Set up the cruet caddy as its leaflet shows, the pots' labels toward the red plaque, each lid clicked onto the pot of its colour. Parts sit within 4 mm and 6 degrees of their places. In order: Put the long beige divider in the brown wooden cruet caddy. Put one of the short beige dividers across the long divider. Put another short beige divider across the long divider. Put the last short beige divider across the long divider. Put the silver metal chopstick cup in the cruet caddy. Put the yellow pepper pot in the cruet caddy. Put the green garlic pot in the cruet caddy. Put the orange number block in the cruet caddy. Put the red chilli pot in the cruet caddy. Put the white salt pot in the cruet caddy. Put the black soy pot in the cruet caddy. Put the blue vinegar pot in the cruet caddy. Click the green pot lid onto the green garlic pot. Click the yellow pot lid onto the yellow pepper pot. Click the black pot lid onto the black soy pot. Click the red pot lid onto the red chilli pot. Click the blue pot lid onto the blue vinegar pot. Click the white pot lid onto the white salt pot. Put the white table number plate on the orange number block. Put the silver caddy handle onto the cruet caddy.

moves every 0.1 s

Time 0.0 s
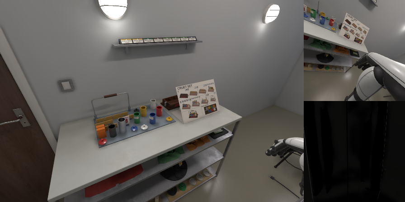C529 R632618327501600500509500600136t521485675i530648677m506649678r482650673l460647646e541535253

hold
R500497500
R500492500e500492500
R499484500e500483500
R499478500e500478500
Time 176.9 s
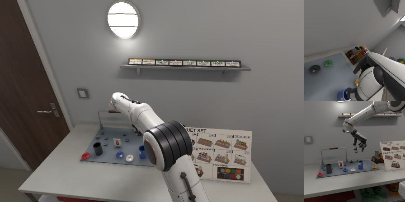C529 R486646409499600500594501533037t521526677i521607678m509562605r486557594l470555584e510561306

R490525481
R495521484
R498513489
R500505494
hold
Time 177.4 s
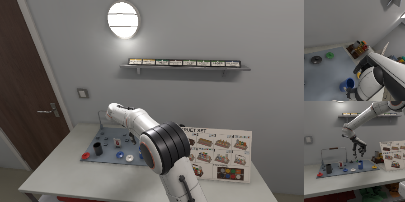C529 R482656402498600500594502533037t521526677i521607678m509562605r486557594l470555584e508560304

hold
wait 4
R502499499
hold
hold
hold
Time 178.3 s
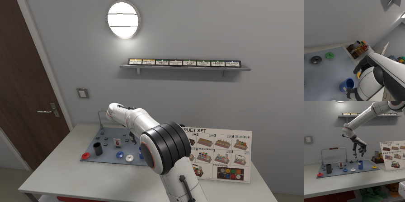C529 R483656402498600499594502533037t521526677i521607678m509562605r486557594l470555584e508560304

B500503500
B500512500
B500525500
B501538500
B501547500
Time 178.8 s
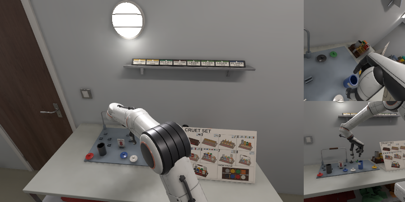C529 R482656402497600499594503533037t521526677i521607678m509562605r486557594l470555584e508560304

B501555500
B500561500
B500562500
B501562500
B501558501
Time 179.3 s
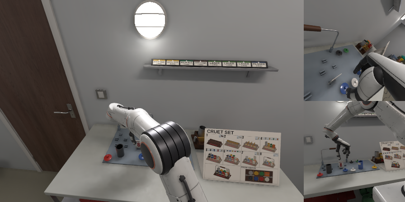C529 R483656402498600499594502533037t521526677i521607678m509562605r486557594l470555584e509560304

R502499499 B500552501
B500543500
B500533500
B500520500
hold
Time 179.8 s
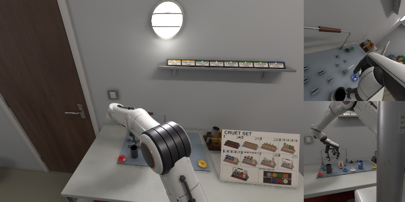C529 R483656402498600499594502533037t521526677i521607678m509562605r486557594l470555584e509560304

hold
hold
hold
hold
hold
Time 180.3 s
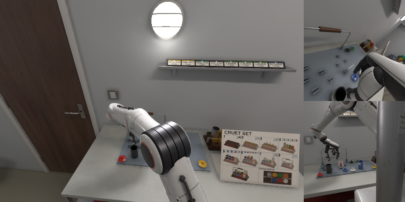C529 R483656402498600499594502533037t521526677i521607678m509562605r486557594l470555584e508560304

hold
R493497497500501500500
R484495495
R477495494500502500500
R477497494
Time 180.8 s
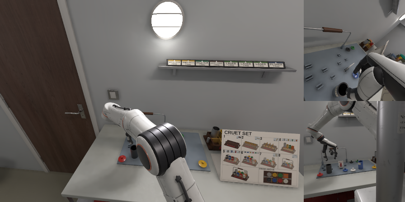C529 R476655401498600499595502531037t521526677i521607678m509562605r486557594l470555584e505562305

R482502496500502500500
R489507497
R496509498
R500509498500500501500
R501507499
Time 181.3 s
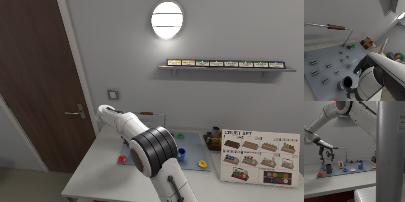C529 R470658400498600499596502529037t521526677i521607678m509562605r486557594l470555584e502566306

R501504499
R501501499
R501500499
hold
hold
hold
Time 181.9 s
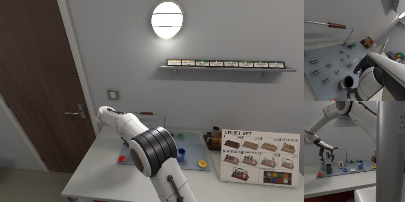C529 R470660400498600499596502529037t521526677i521607678m509562605r486557594l470555584e501566306

R501510499
R501520499
R501521500
R501515499
R501507499
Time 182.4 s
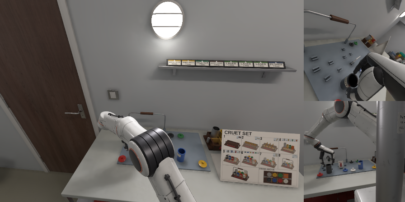C529 R470669400498600499596502529037t521526677i521607678m509562605r486557594l470555584e500569308

hold
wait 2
Rt500503500i500497500
Rt500506500i500494500
hold
Rt500505500i500494500
